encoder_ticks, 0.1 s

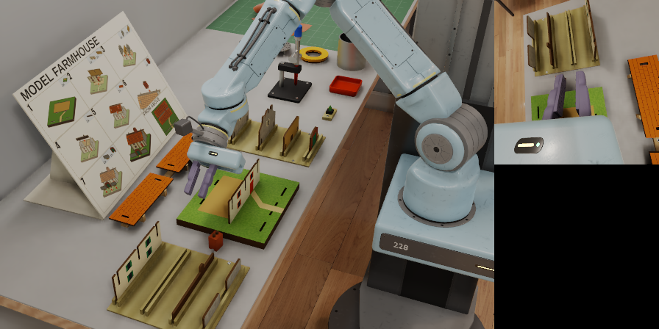R joints 109 46 60 114 -135 -20 -99, 392 -426 109, 82 0 -58, 0 -100 0, 17. Torso joints 417. Base. Camera 1222 25 838, -75 -31 -58, -38 93 0
3286,2567,2727,3340,515,1820,921,17,417,0,0,2048

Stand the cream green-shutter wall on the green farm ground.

3176,2575,2660,3244,519,1799,970,17,417,0,0,2048
